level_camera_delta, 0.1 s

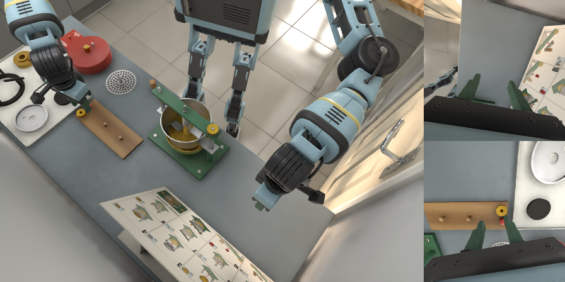R -388 807 504, 1 100 0, -88 1 47, 41. L 162 731 197, 0 100 0, -65 0 -76, 60. Base. Camera 884, 3 90 43, 100 -3 0

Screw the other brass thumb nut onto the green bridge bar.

R482511507500496500500 L500500500
